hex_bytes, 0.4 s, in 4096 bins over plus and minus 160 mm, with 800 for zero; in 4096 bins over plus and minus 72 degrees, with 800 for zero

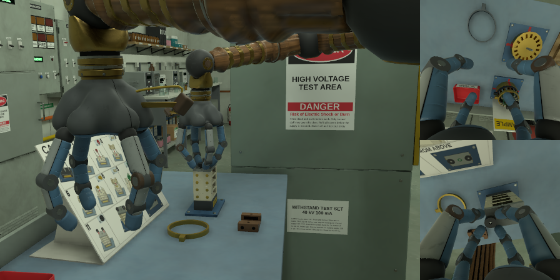R -28 280 1265, 0 100 0, 93 0 36, 37, tips 0 -28 179, 28 0 178, 0 28 178, -28 0 178. L -145 196 598, 0 100 0, 68 0 -73, 99, tips 0 59 179, 60 0 179, 0 -59 179, -59 0 179. Camera 1274, 0 17 99, 100 2 0

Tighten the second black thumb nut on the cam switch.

8068007FB7F980180CDB68008438057D08068038007D07FE8388007FE8008008008008008007DB800800800800800800800800800800800800
